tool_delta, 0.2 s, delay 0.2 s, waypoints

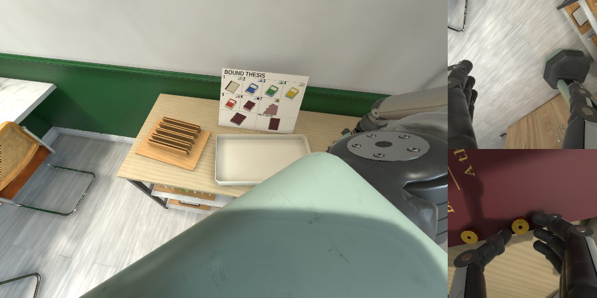R 552 716 413, -1 100 0, -95 -1 -30, 30, tips 0 -24 145, 23 22 146, 0 23 146, -23 22 146. L -669 420 -86, 0 100 0, 85 0 52, 126, tips 0 76 145, 23 -74 147, 0 -74 147, -23 -74 147. Base. Head -32 58. Camera 1553, 0 85 52, 100 0 0

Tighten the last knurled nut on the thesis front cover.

R504506500500500400499t500500500i500501500m500501500r500500500 L500500500500500500500 B500500500 E505500
